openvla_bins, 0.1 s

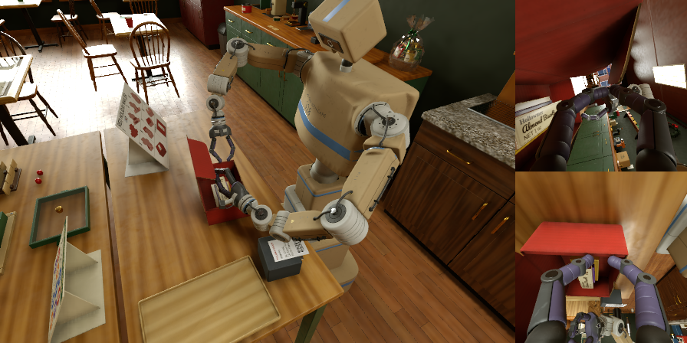R -144 -55 1157, 11 95 30, 95 -19 25, 20, tips 0 -19 146, 0 18 146. L -145 15 946, -68 -56 47, 22 -77 -59, 0, tips 0 20 143, 0 3 139. Base. Camera 825, 2 -75 -66

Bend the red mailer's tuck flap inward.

128 128 128 128 128 128 50 128 128 128 128 128 128 128 128 128 128 128 128 33 128 124 127 128 133 126 128 128 128
